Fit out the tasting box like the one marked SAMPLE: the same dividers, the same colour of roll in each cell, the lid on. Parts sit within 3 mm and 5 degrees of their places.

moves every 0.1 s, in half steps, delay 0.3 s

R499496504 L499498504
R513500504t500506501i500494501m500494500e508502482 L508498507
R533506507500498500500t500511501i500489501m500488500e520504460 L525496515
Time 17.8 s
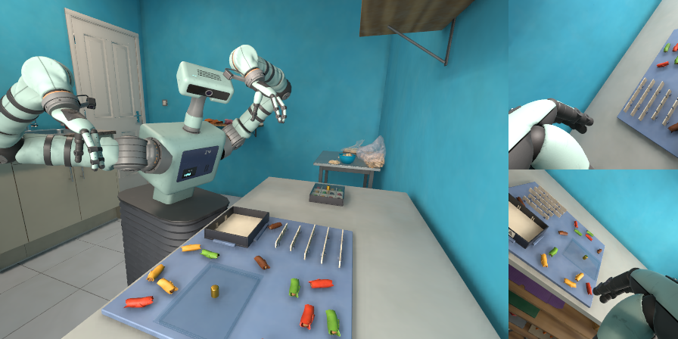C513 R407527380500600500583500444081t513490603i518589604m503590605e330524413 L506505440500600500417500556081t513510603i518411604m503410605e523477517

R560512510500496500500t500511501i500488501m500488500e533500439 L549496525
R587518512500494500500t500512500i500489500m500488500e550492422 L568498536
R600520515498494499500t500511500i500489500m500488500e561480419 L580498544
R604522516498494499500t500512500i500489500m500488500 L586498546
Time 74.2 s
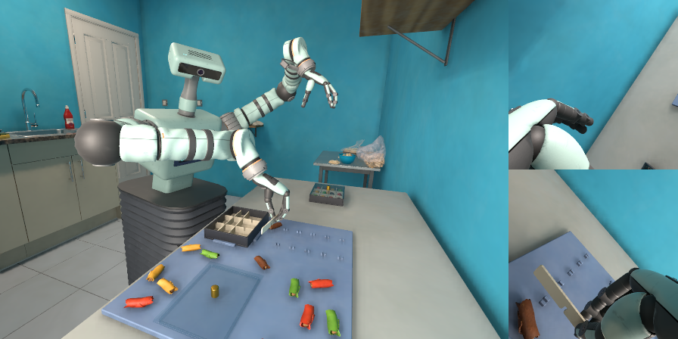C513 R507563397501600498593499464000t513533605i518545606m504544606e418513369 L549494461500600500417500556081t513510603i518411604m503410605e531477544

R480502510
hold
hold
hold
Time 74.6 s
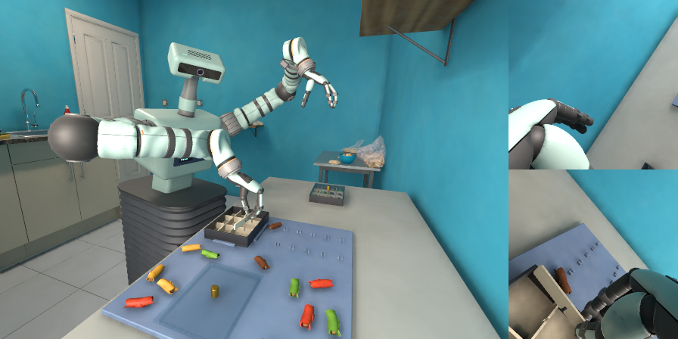C513 R495565401500600498593500464000t513533605i518545606m504544606e412512368 L549494461500600500417500556081t513510603i518411604m503410605e531477544

R497498501496492499500t499507498e498496499
R497500501495486496500
R499500504493484496500
R499500504493484496500
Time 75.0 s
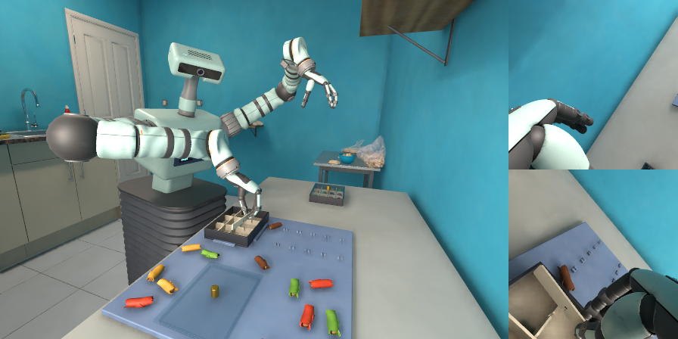C513 R494565402499600498593500464000t513533605i518545606m504544606e412511368 L549494461500600500417500556081t513510603i518411604m503410605e531477544

R499502502497490497500
R499504502
R501504504
R500502506
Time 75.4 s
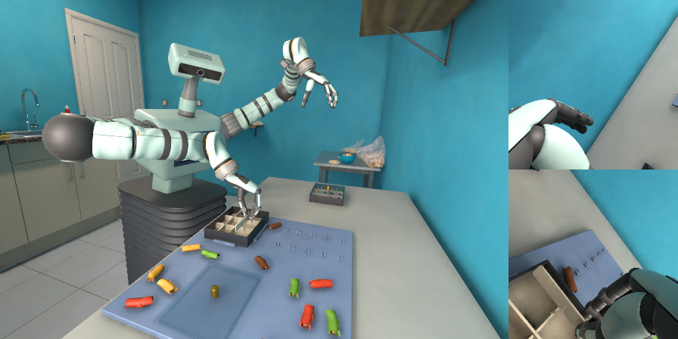C513 R494566402503600493597496475000t513533605i518545606m504544606e410512367 L549494461500600500417500556081t513510603i518411604m503410605e531477544

R501502504503500499500
R499504502
R497508501504500499500
R497512501504500499500
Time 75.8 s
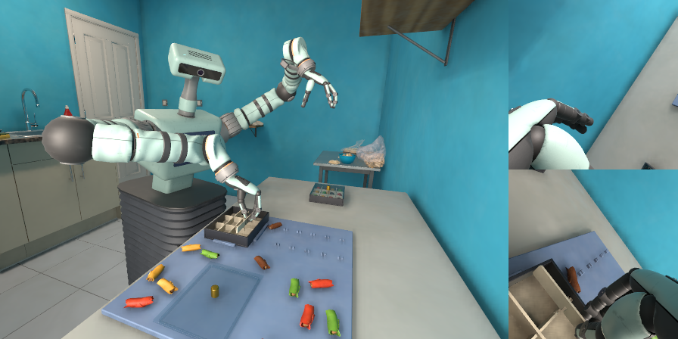C513 R495567402503600493597495476000t513533605i518545606m504544606e410513367 L549494461500600500417500556081t513510603i518411604m503410605e531477544

R498514499503500499500
R497512501
R499506502
R499500502
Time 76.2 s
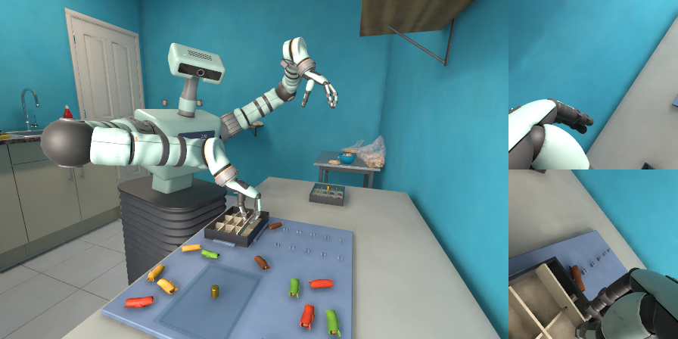C513 R495570402504600496597495476000t512533605i518545606m504544606e409515367 L549494461500600500417500556081t513510603i518411604m503410605e531477544

hold
hold
R497500501
R497502501t500505499i500497499
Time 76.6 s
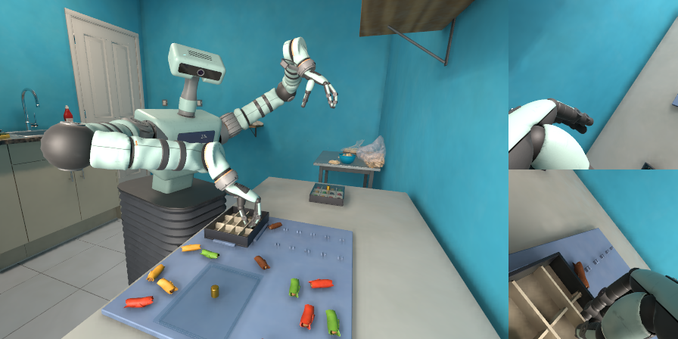C513 R495572402504600497597495476000t512533605i518545606m504544606e409516367 L549494461500600500417500556081t513510603i518411604m503410605e531477544

R499502502t500502500i500499500m500499500
R499500502t500499500i500501500m500501500
Ri500501500m500502500
Rt500498500i500502500m500502500
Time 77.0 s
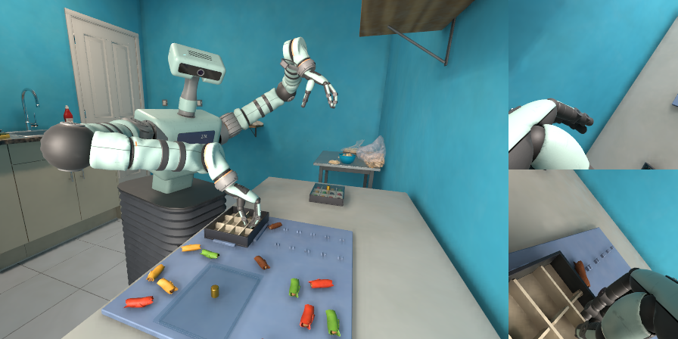C513 R495572402504600497597495476000t513533605i518545606m504544606e409516367 L549494461500600500417500556081t513510603i518411604m503410605e531477544

Rt500498500i500503500m500503500
R499496502t500494500i500506500m500508500
R499484502t500496499m500509499
R499466502m500509499
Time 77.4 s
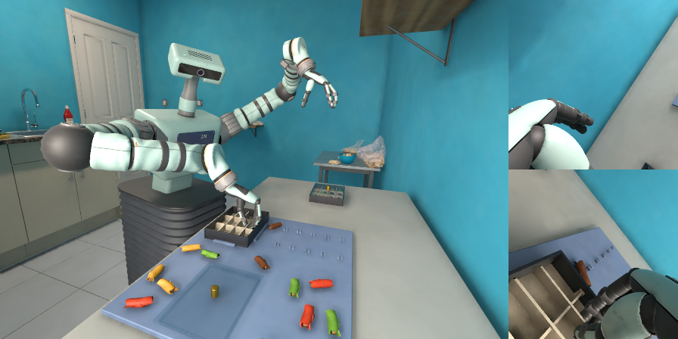C513 R495572402504600497597495476002t513531605i518547606m504545606e409516367 L549494461500600500417500556081t513510603i518411604m503410605e531477544

R499446502i500501500
R499430502502500501500m500501500
R497430501501500503500m500498500
R497440501501500503500
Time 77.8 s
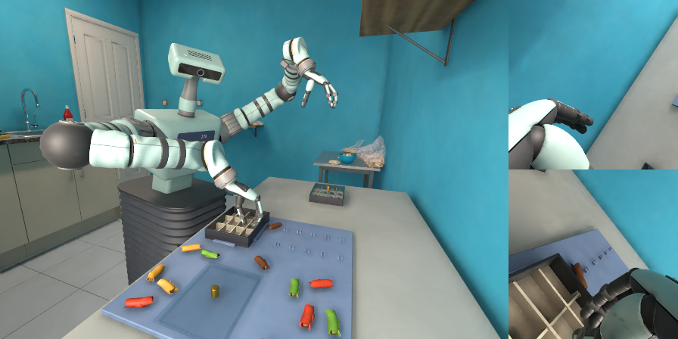C513 R495568402504600497597495476013t513527604i518552606m504554605e409513367 L549494461500600500417500556081t513510603i518411604m503410605e531477544

R500464500
R500486500501500503500
R499496502
R499498502
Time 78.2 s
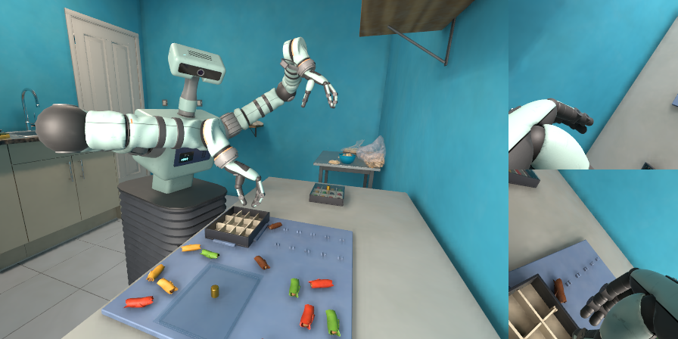C513 R495555402503600498597497476013t513527604i518552606m504553605e408507368 L549494461500600500417500556081t513510603i518411604m503410605e531477544

hold
hold
R499504502 L499504502
R500522500e509542492 L503522499e509524492
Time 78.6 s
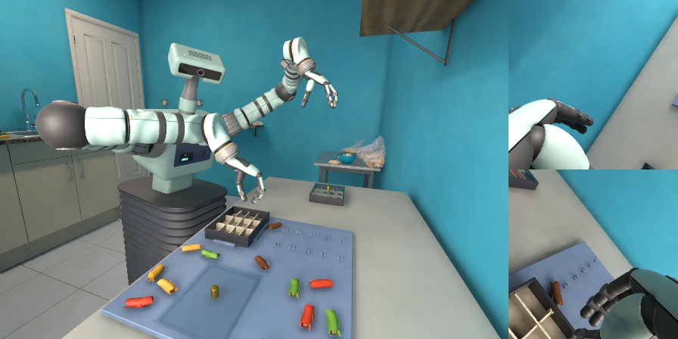C513 R495554402502600498597498476013t513527604i518552606m504553605e408506368 L549494461500600500417500556081t513510603i518411604m503410605e531477544

R500536500502500501500e511572487 L503536499501500503500e514542490
R500536500e511574485 L503536499e513546492
R500514500e508548490 L497514501498500499500e505524497
R495496503499500497500e504526495 L489494507e502508501
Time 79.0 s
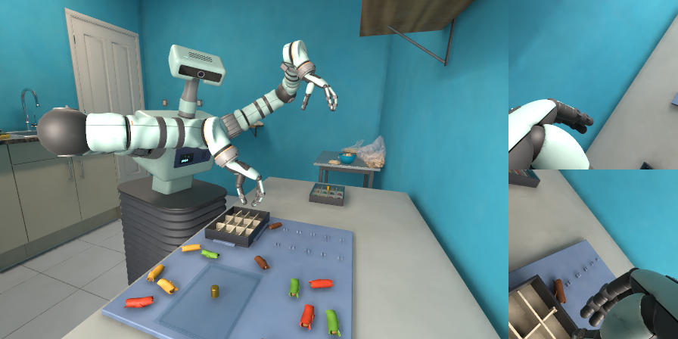C513 R495560402501600499597498476013t513527604i518552606m504553605e409515367 L549499461499600501417499556081t513510603i518411604m503410605e533482544

R494488506 L488486511499500497500
R494494504498500499500
R499500502
hold
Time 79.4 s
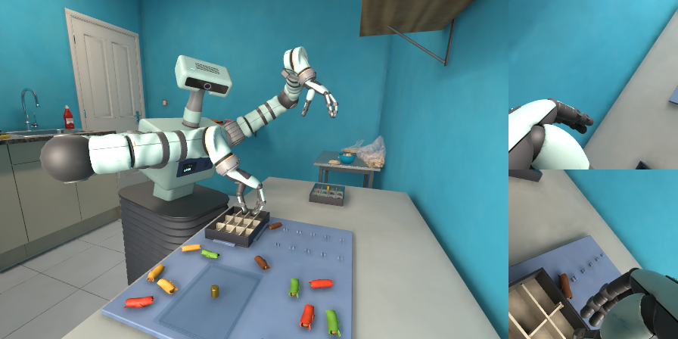C513 R495561402502600499597497476013t513527604i518552606m504553605e409521365 L549500461500600500417500556081t513510603i518411604m503410605e533484544

Rm500499500
Rt500494501i500507501m500495497 L497496501
Rt500482502i498520502m500486485
Rt500470501i497531500m501484471
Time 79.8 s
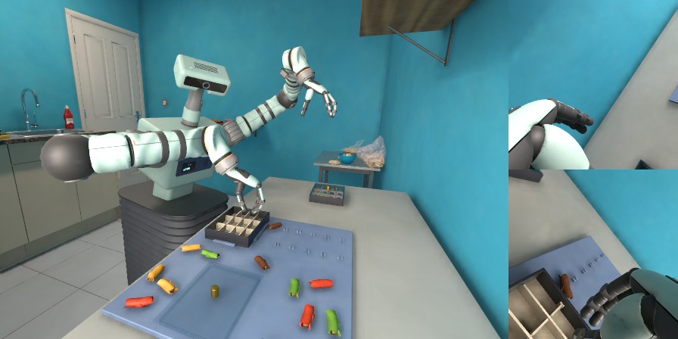C513 R495562402502600498597498476013t513527604i518552606m504552605e410521365 L549501461500600500417500556081t513510603i518411604m503410605e534485544

Rt500468498i496530497m502490466
Ri496519496m502498474
Rm500501486
Rm500500494
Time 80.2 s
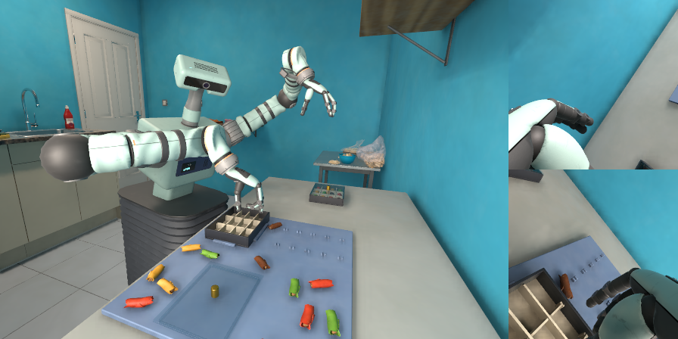C513 R495561402502600498597497476044t513501606i515581607m505536578e410521365 L549501461500600500417500556081t513510603i518411604m503410605e533485544

hold
R498494499t500507501i500496501
R501484490502500501500t500513501i500491501
R509480473503500499500t500515501i500489501
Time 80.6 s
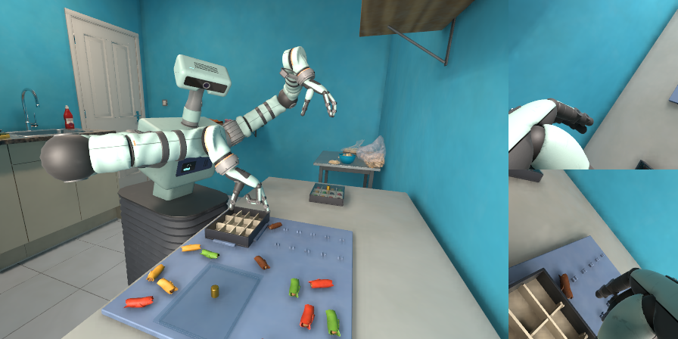C513 R495561402502600498597498476060t513490603i513589604m505536563e410521365 L549501461500600500417500556081t513510603i518411604m503410605e533485544

R517484444505498497500t500512500i500488500
R524490422507498498500t500511500i500488500
R526496410508498501500t500513500i500487500
R528498406507496498500t500513500i500487500
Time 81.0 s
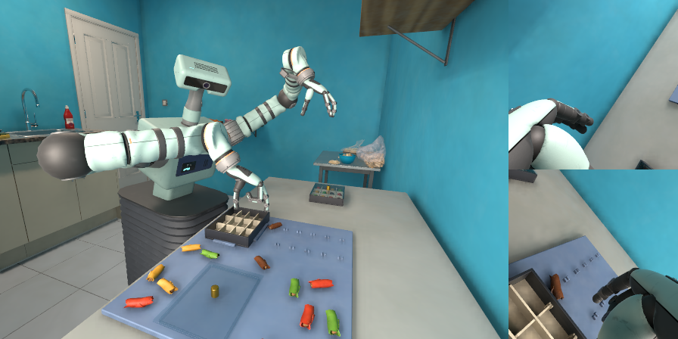C513 R497559395503600501597498476040t513504605i513577605m505536563e407520365 L549501461500600500417500556081t513510603i518411604m503410605e533485544

R529498407507496498500t500504500i500494500
R529498408507498498500t500503499i500496499m500500499
R529496408507498498500t500499500i500498500
R529500408507498498500t500503500i500496500
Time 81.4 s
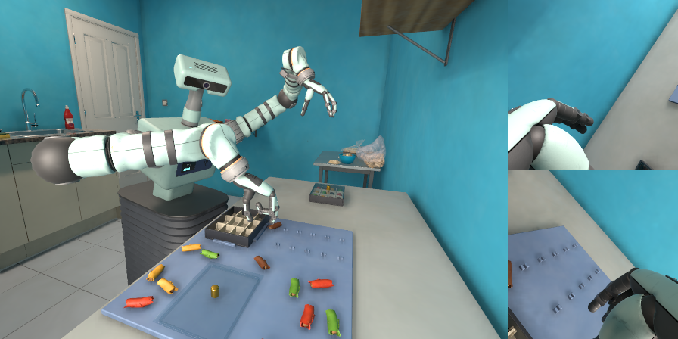C513 R503559375502600508598499479020t513517605i513563605m505536563e406523365 L549501461500600500417500556081t513510603i518411604m503410605e533485544

R529508408506498500500t500503500
R528514410504498499500
R524522422504498499500t500499500i500501500
R520528439504500499500t500502500i500498500
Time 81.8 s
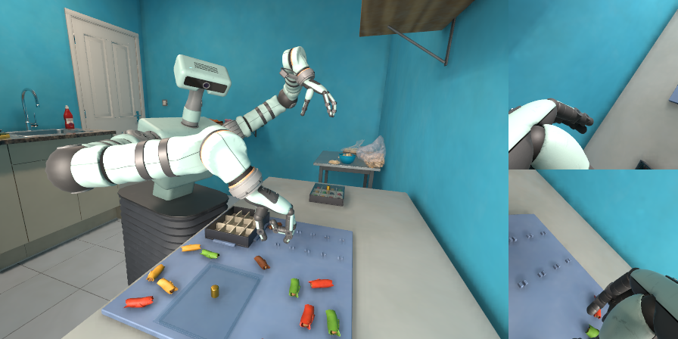C513 R510559354503599514598500481017t513519604i513559605m505536562e414527365 L549501461500600500417500556081t513510603i518411604m503410605e533485544

R513526460503500499500t501507499i501493499m500500499
R508520477t501512497i501488497m500500497
R503510492500500500500t500499500i500501500m500500501
Rt499496501i499505501
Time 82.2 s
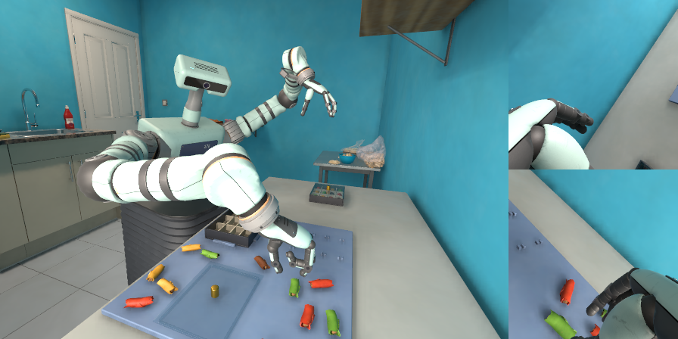C513 R515565340503598519598500482013t513521604i513557605m505536562e425532367 L549501461500600500417500556081t513510603i518411604m503410605e533485544

Rm500500502
hold
R499502504
R499516510498502499500
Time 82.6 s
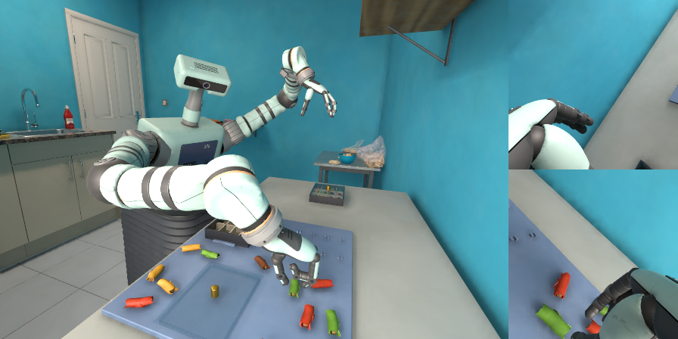C513 R515567339503598519598500482012t513522604i513557605m506536562e427533368 L549501461500600500417500556081t513510603i518411604m503410605e533485544

R501528517498504499500t500505500i500497500
R499526515498504499500t500506500i500496500
R499518510t500506500i500496500
Rt500505500i500495500
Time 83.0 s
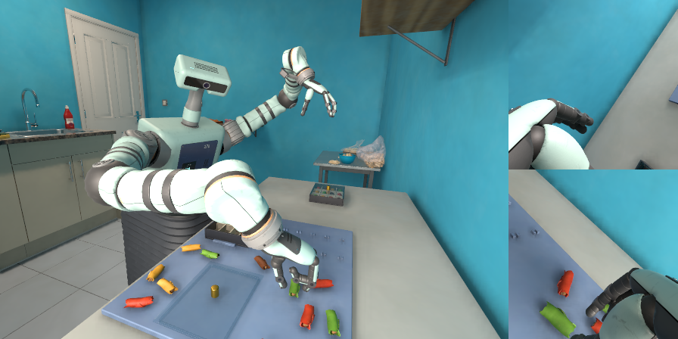C513 R516571340503598518598500480013t513522605i513558605m506536562e425535368 L549501461500600500417500556081t513510603i518411604m503410605e533485544

R499500504t500505500i500495500
Ri500495500
Rt500503499i500497499
Rt501504498i501496498m500500498
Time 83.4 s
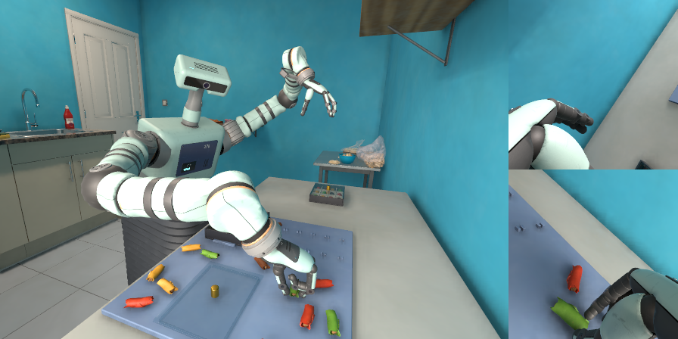C513 R516574341504598518598500479005t513527605i513553606m506536562e424536368 L549501461500600500417500556081t513510603i518411604m503410605e533485544

Rt501506498i501494498m500500497
Rt501507499i501494499
R499492504m500500497
R498478506497500501500
R496460511491502501500
R492440529484504503500m500501498
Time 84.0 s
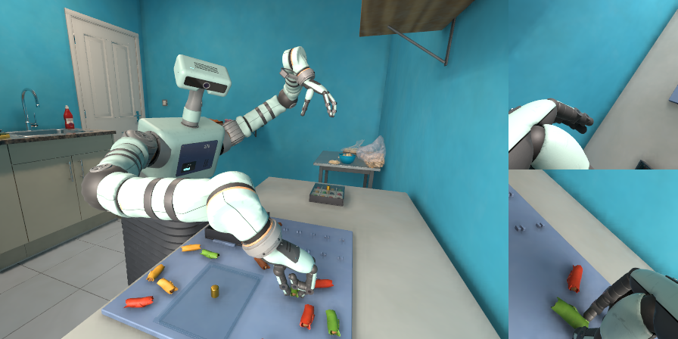C513 R516574341504598518598500479002t513529605i513551605m506536560e424536368 L549501461500600500417500556081t513510603i518411604m503410605e533485544

R490430554479504506500
R486444578475504506500
R483464595475506506500
R481480601475506506500
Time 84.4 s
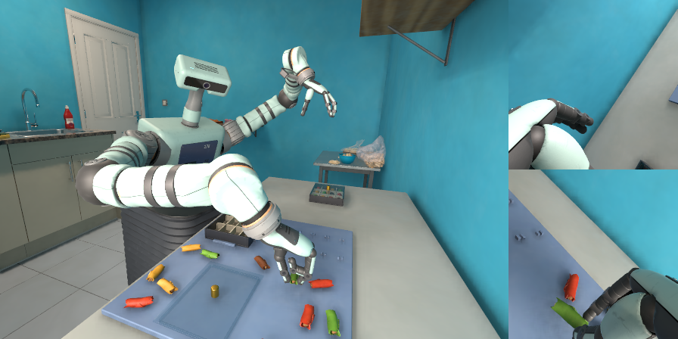C513 R515565345502600509597500478002t513530605i513551606m506537557e420529366 L549501461500600500417500556081t513510603i518411604m503410605e533485544

R481492601475504506500
R482498604476504509500
R481498606476506509500e539478509
R481498606476506509500
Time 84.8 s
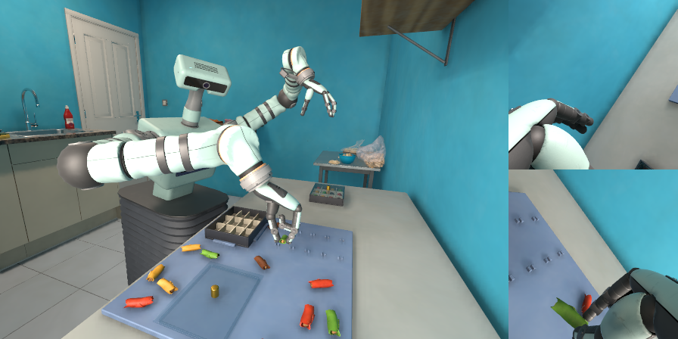C513 R511558365498599488596499473002t513530605i513551606m506537557e416523366 L549501461500600500417500556081t513510603i518411604m503410605e533485544

R482498604475506511500
R482498604475506511500
R482500602476504509500
R484506592478504509500
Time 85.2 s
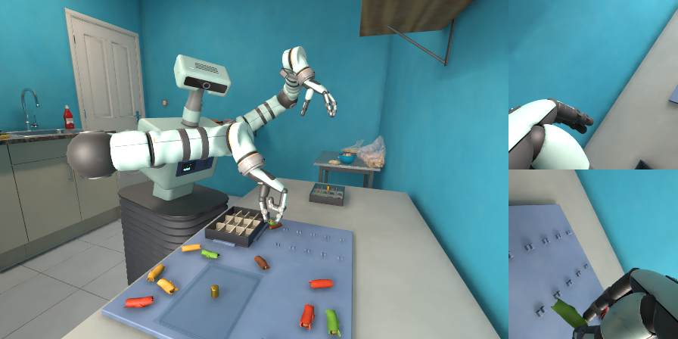C513 R507558386491595470595499469002t513530605i513551606m506537557e426518368 L549501461500600500417500556081t513510603i518411604m503410605e533485544

R485510575482504509500
R489514551487504506500
R494512530492502504500
R496506513
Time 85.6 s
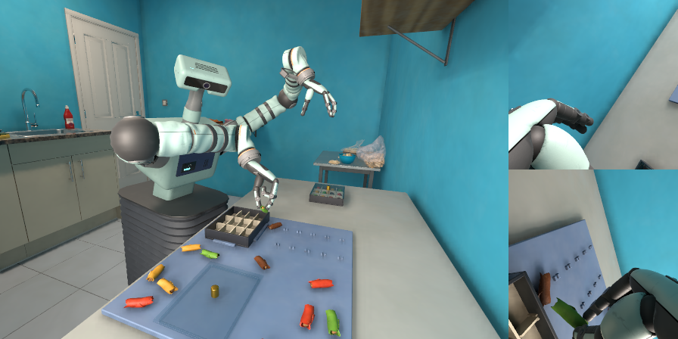C513 R503560406484587454594499467002t513530605i513551606m506537557e443510377 L549501461500600500417500556081t513510603i518411604m503410605e533485544

hold
hold
hold
R499512497508502496500
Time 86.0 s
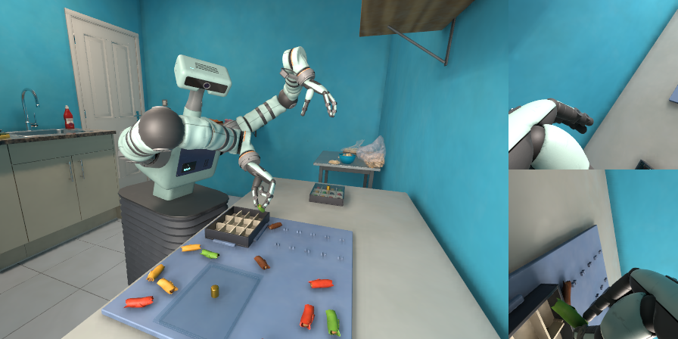C513 R502562412482584449594500466002t513530605i513551606m506537557e448508381 L549501461500600500417500556081t513510603i518411604m503410605e533485544

R499524496515504494500
R499522497512502496500
R499514502t500504499i501496499
R499506504t500501500i500499500
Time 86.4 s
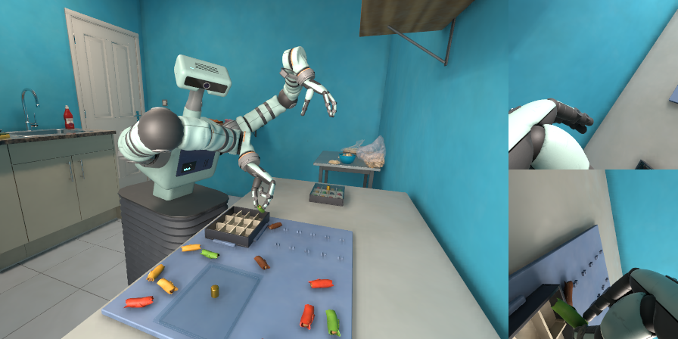C513 R502564411482587453593500464002t513530605i513551606m506537557e446512379 L549501461500600500417500556081t513510603i518411604m503410605e533485544

R499500504t500499500i500501500
Rt500499500i500501500
R497498501t500498500i500502500
Rt500498500i499502500
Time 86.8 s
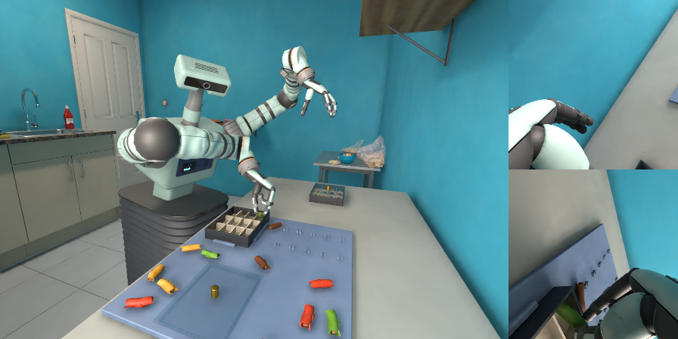C513 R502567412483588456593500464003t513529605i513552606m506537557e446514378 L549501461500600500417500556081t513510603i518411604m503410605e533485544

Rt500494499i499505499m500500501
Ri499505499m500499503
R497494501t500496500i500502500
R496484499503496499500t500499500m500499503
